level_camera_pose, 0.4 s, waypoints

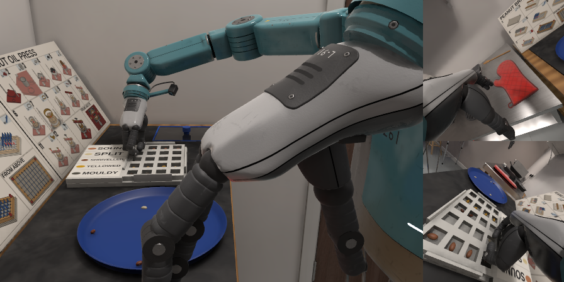R -182 360 860, -1 100 -6, -15 -6 -99, 5, tips 18 32 106, 18 60 108, 7 44 69. L 32 155 189, 0 100 0, 98 0 21, 96, tips 15 12 123, 21 -106 124, 4 -106 125. Base. Camera 391, 0 35 94, 100 0 0
R455590465499600494485494401005t500500500i500500500m500500500 L508539297500600500598500521096t500500500i500500500m500500500 B500500500

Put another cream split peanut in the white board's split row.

R455584460500600495485495401004t500501500m500500503
